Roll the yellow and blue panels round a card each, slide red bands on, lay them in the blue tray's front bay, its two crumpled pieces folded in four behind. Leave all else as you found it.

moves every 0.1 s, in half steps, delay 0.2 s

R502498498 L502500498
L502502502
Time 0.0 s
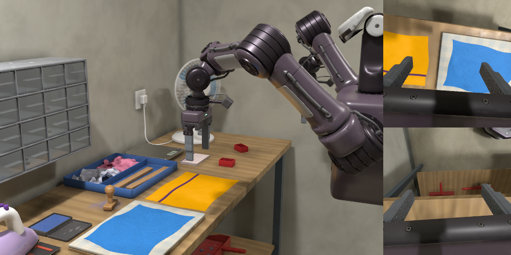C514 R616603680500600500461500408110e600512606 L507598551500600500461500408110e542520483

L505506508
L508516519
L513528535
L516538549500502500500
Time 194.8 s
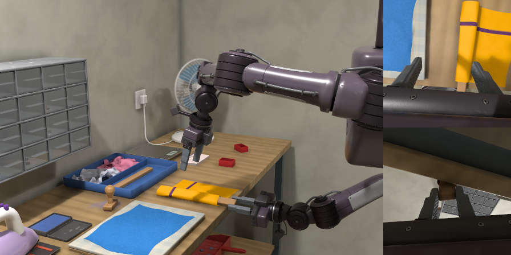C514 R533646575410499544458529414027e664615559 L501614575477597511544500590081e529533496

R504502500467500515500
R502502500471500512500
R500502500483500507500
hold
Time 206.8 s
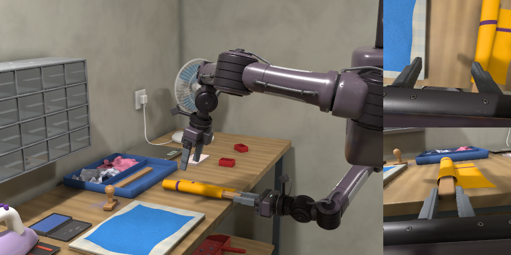C514 R538645585411500546546500589027e651614595 L501614575477597511544500590081e529533496

R517498491e515502487
R517498489e521502482
R519498488e519502484
R517498489e517502487
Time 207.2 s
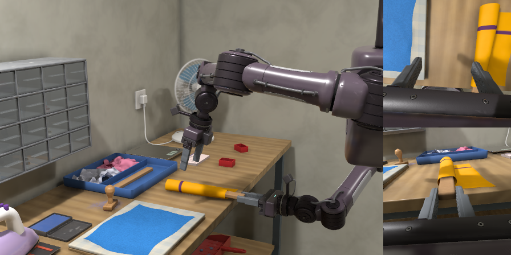C514 R542645583411500546546500589027e655614593 L501614575477597511544500590081e529533496

R515498491e515500487
R511502493e511500487
R504506498e505502488
R502506498
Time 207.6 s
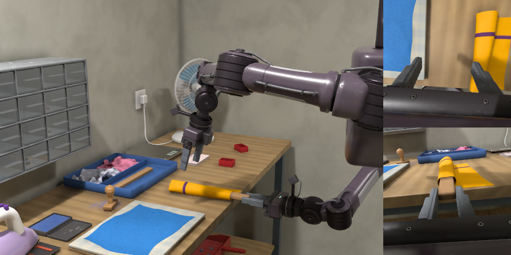C514 R545645581411500546546500589027e659614590 L500614575477597511544500590081e529533496

R502506498
hold
R500500500
hold
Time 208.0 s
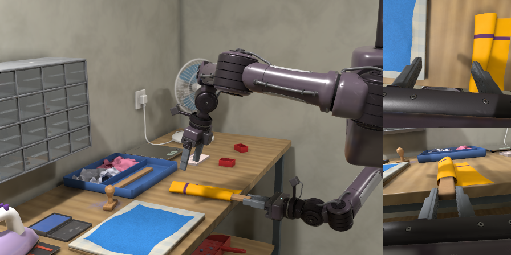C514 R545646581411500546546500589027e659614589 L500614575477597511544500590081e529533496

hold
R494498502
R486498505
R485498507
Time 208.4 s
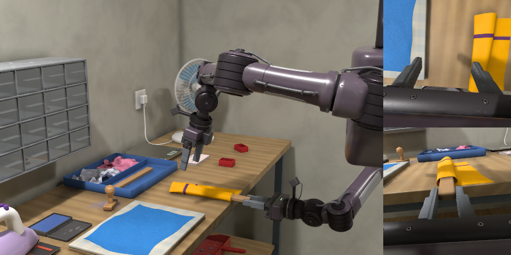C514 R545646581411500546546500589027e659614589 L501614575477597511544500590081e529533496

R485498507
R484498505
R486498505
R487498507
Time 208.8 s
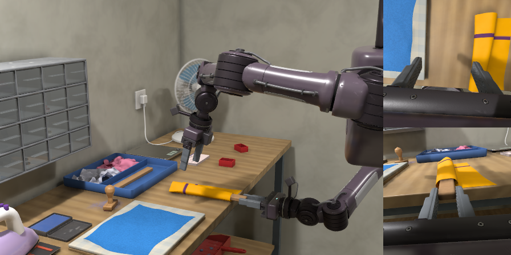C514 R541646583411500546546500589027e657615590 L500614575477597511544500590081e529533496

R487500507
R490500505
R498498500
hold
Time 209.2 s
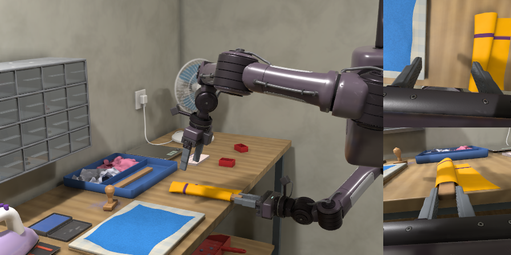C514 R538647585411500546546500589027e655615590 L501614575477597511544500590081e529533496

hold
hold
R502500498
R500502498498500502500
R502500500487500507500
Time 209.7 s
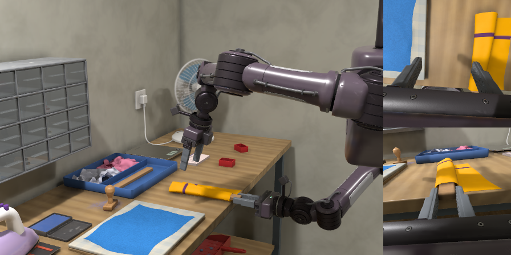C514 R538647585411500546546500589027e655615590 L501614575477597511544500590081e529533496

R502498500475500512500
R504496502469500517500
R502496502467500517500
R502496502467500517500
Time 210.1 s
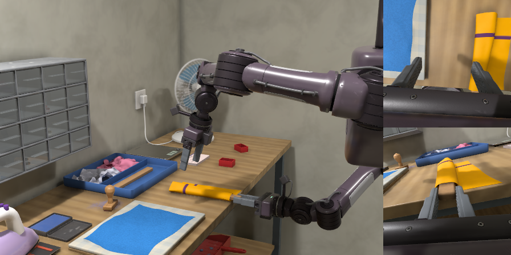C514 R538647585411500546545518587027e656615589 L501614575477597511544500590081e529533496

R502496502467500517500
R504496502467500517500
R504496502467500517500
R504496502469500517500
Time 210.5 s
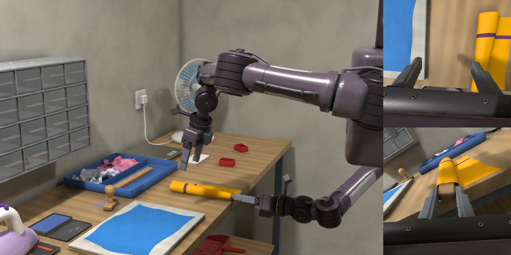C514 R539646586411501546541545579027e658615588 L500614575477597511544500590081e529533496

R502496504469500517500
R502496504467500517500
R504496504467500517500
R504496504469500517500
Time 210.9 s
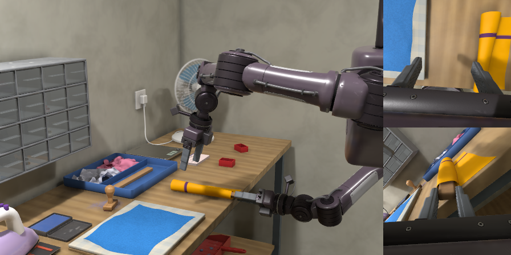C514 R539645587411500546534568565027e660614587 L501614575477597511544500590081e529533496

R504498502469498517500
R504498504467498517500
R504498504467500517500
R502498504467500517500
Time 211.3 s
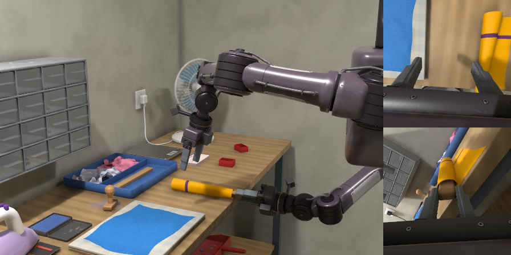C514 R540645588411500545523586546027e663614587 L501614575477597511544500590081e529533496

R502498504469500517500
R504498504469500515500
R504498504467500515500
R504498504467498517500
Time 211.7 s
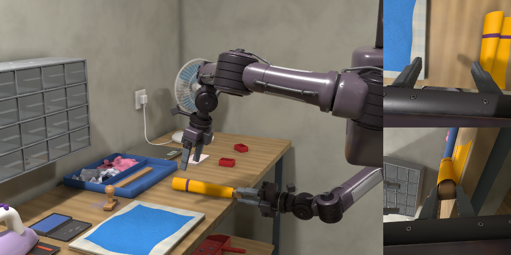C514 R540645589411500545512597523027e665614585 L501614575477597511544500590081e529533496

R504498504469498517500
R504500504469500517500
R502500504467500517500
R504498504467500517500
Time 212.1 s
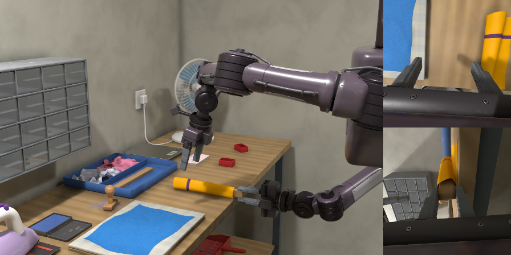C514 R541645591410500544500600499027e667613584 L501614575477597511544500590081e529533496

R504498504467500515500
R502498504469500515500
R504498504469500517500
R504500504467500517500
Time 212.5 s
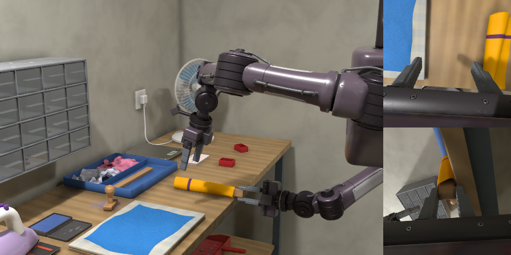C514 R541645592410500544488596474027e668613582 L501614575477597511544500590081e529533496

R502498504467498517500
R502500504467498515500
R504500504467500515500e502500500
R504500502469500517500
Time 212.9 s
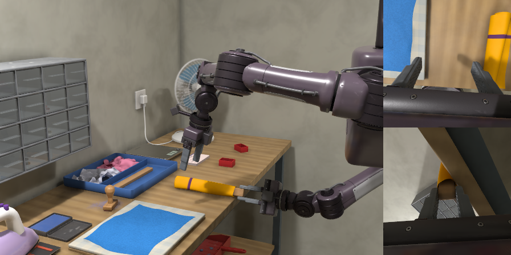C514 R542645593410500543477584451027e670612581 L501614575477597511544500590081e529533496

R502502504469500515500
R502502504467500515500
R504502502467498515500
R504502502467498515500
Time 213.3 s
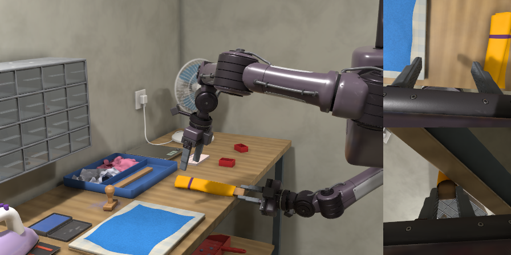C514 R542645594410500543467566432027e671612579 L501614575477597511544500590081e529533496

R504502502467498515500
R502502502467500515500
R502502502467500515500
R502502502469498515500
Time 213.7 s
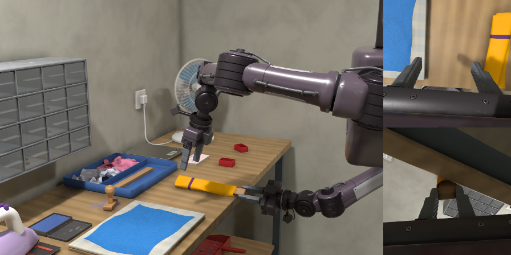C514 R543646595410499543461542418027e672612577 L501614575476597511544500590081e529533496

R502502502467498515500
R502502500467498515500
R502502500467500515500
R502502500467500515500
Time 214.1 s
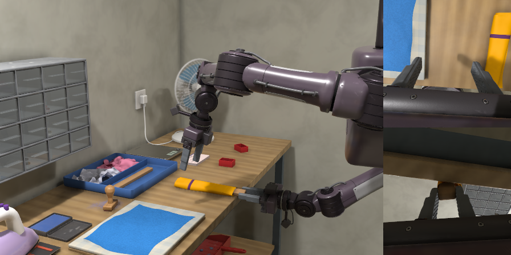C514 R543646596409499542458516411027e673612575 L501614575477597511544500590081e529533496

R504500502467498515500
R504498500469498515500
R502496502469500515500
R502494502467500515500
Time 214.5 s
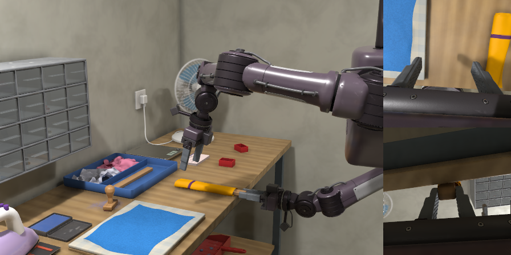C514 R544647596409499542458488410027e674611572 L501614575477597511544500590081e529533496

R502496502467498515500
R504496502467500515500
R504496502467500515500
R502496504467500515500
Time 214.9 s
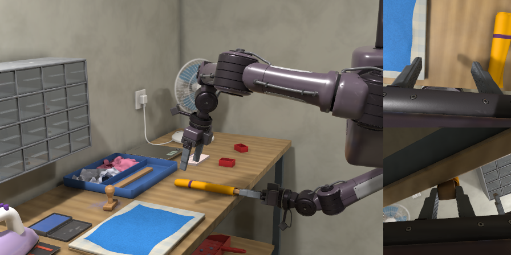C514 R544646597409499542462461416027e675611569 L501614575477597511544500590081e529533496

R502496504467500515500
R504496504467500515500
R504498504467500515500
R502498504467500515500
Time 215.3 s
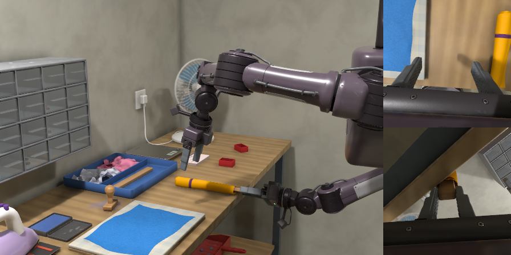C514 R544645598409499542468437429027e676610566 L500614575477597511544500590081e529533496

R502498504467500515500
R504498504467498515500
R504498504467498515500
R504498504467500515500
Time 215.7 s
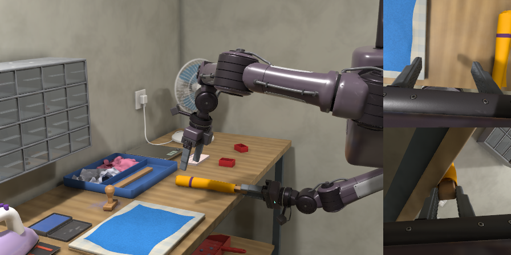C514 R545645599409499541477418448027e676610563 L501614575477597511544500590081e529533496

R504498504467500515500e498500494
R504498504469500515500
R502498504469500515500
R502498504467500515500
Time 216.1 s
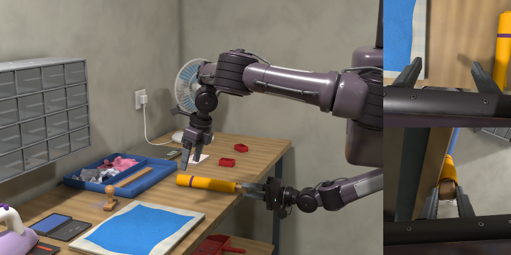C514 R545645600409499541487405470027e677609561 L501614575477597511544500590081e529533496

R504498504467498515500
R504498504467498515500
R504500504469500513500
R502500502481500508500
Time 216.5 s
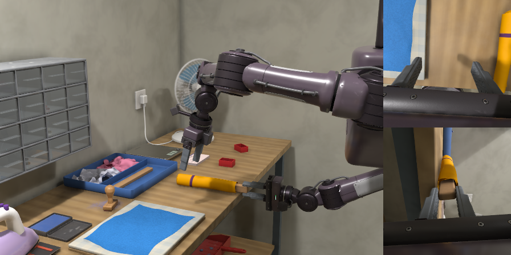C514 R546645602409500541498400495027e677609558 L501614575477597511544500590081e529533496

hold
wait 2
R502498498
R502498498498500502500
R502498500487500507500
